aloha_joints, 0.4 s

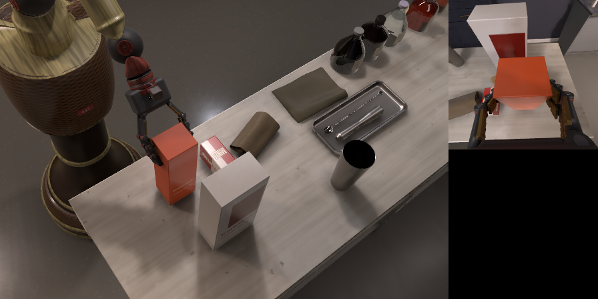R joints -9 -15 46 103 117 -6 70, 640 68 230, 68 0 -73, 0 -100 -1, 88. Torso joints 446. Camera 1143 -249 1255, -36 36 -86, 60 80 8
[-0.155, -0.256, 0.797, 1.801, 2.037, -0.113, 1.225, 0.66, 0.446]

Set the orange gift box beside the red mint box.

[-0.156, -0.302, 0.891, 1.752, 2.003, -0.112, 1.259, 0.59, 0.447]
